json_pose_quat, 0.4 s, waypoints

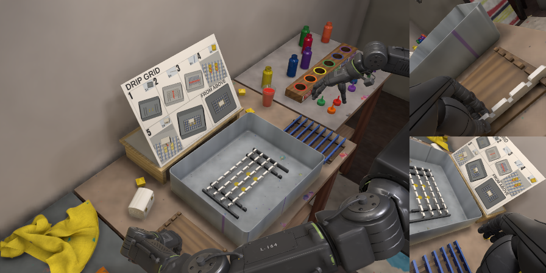R 433 -329 240, 0 0 -100, 86 51 0, 81, tips 13 -10 103, 18 89 104, 3 90 105, -11 90 102, -24 88 86. L 474 357 25, 0 0 -100, -4 100 0, 3, tips 13 -31 106, 21 -47 107, 5 -47 106, -8 -34 56, -18 -33 50. Base. Camera 14 691 1060, 50 -51 -70, -71 -70 0
{"right": {"position": [0.433, -0.329, 0.240], "rotation": [0.002, -0.497, -0.868, 0.001], "gripper": 0.081, "thumb": [0.013, -0.010, 0.103], "index": [0.018, 0.089, 0.104], "middle": [0.003, 0.090, 0.105], "ring": [-0.011, 0.090, 0.102], "little": [-0.024, 0.088, 0.086]}, "left": {"position": [0.474, 0.357, 0.025], "rotation": [0.000, 0.021, -1.000, 0.001], "gripper": 0.003, "thumb": [0.013, -0.031, 0.106], "index": [0.021, -0.047, 0.107], "middle": [0.005, -0.047, 0.106], "ring": [-0.008, -0.034, 0.056], "little": [-0.018, -0.033, 0.050]}, "base": [0.000, 0.000, 0.000]}

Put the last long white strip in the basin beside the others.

{"left": {"position": [0.475, 0.358, 0.039], "gripper": 0.000, "thumb": [0.014, -0.042, 0.102], "index": [0.019, -0.041, 0.104], "middle": [0.005, -0.043, 0.103], "ring": [-0.008, -0.034, 0.053], "little": [-0.018, -0.033, 0.048]}}
